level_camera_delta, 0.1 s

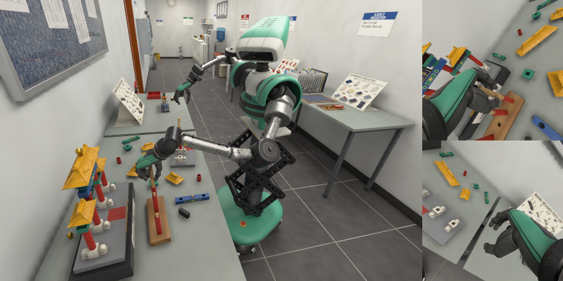R -170 447 1276, 0 100 0, -95 -1 -30, 41, tips 15 19 124, 24 75 125, 6 75 125, -10 40 66, -21 39 59. L -213 515 602, 0 100 0, 98 0 -20, 21, tips 15 -30 124, 24 -65 125, 6 -66 125, -10 -40 65, -22 -39 59. Base. Camera 672, 2 50 87, 100 -3 0

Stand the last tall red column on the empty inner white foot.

R500500500500500500499t500500500i500499500r500500499l499500499 L500500500500500500495t500499500i500503500m500504501r499500501l500500501 B500500500
